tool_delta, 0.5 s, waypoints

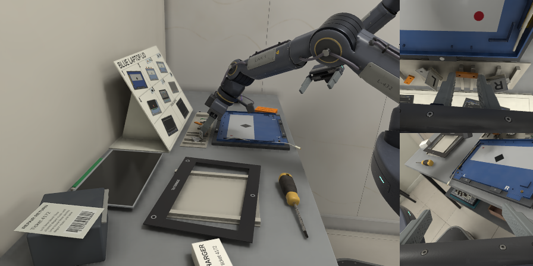R 428 258 1097, -57 52 -63, -53 35 77, 110. L 20 368 951, -49 86 11, -22 0 -98, 33. Base. Camera 396, 0 37 93, 100 -1 0

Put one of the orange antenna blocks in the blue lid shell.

R500500500500500500500 L501496454498500497492
